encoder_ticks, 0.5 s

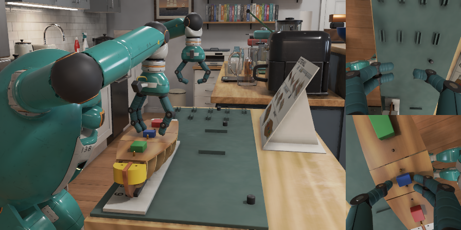R joints 113 76 -56 124 114 -103 -84, 385 -187 127, -5 -2 -100, -95 30 4, 44, tips 0 -32 145, 12 29 146, -12 29 146. L joints 125 99 -76 110 -67 102 42, 434 344 164, 0 -1 -100, 100 0 0, 35, tips 0 27 129, 12 -26 131, -12 -25 131. Torso joints 381. Base. Camera 597 -1119 384, -16 96 -23, 99 16 0
3329,2914,1411,3464,3342,878,1089,44,0,-32,145,12,29,146,-12,29,146,3473,3173,1189,3304,1284,3205,2528,35,0,27,129,12,-26,131,-12,-25,131,381,0,0,2048

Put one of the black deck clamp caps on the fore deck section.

3374,2938,1363,3320,3320,846,1295,28,0,-25,144,12,24,146,-12,24,146,3473,3173,1188,3304,1284,3204,2527,35,0,27,130,12,-25,131,-12,-25,131,381,0,0,2048
